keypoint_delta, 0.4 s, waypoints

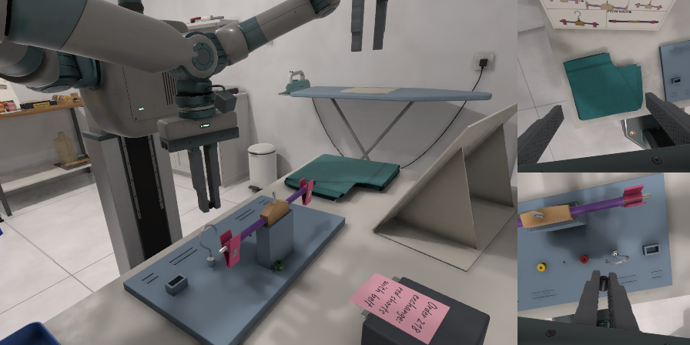R -108 260 529, 1 100 0, -83 1 -56, 13. L 288 1 889, 0 100 0, -65 0 -76, 128. Camera 396, -2 36 93, 100 5 0

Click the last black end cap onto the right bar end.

R485485394492500476507499521 L499500499501500500501499500
